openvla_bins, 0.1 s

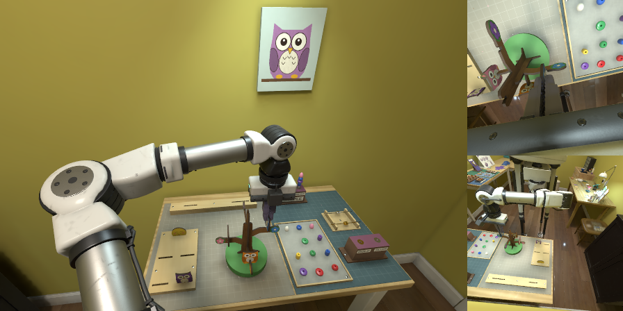R 95 165 547, 0 86 50, 100 -4 7, 3. Base. Camera 605, 0 -86 -50

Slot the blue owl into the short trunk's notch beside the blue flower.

128 129 129 128 129 128 1 128 128 128
